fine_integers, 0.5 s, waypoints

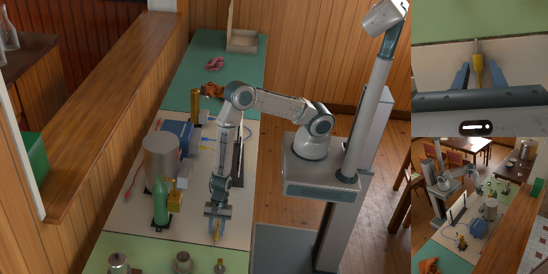R 419 335 769, 1 32 -95, 100 -1 1, 36. Base. Camera 332 1399 2045, 11 -80 -60, -99 -15 3
41910,33522,76888,-20544,-20441,-3439,3639,0,0,0

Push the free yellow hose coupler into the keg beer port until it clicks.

41863,33516,75865,-20556,-20442,-3456,3639,0,0,-3
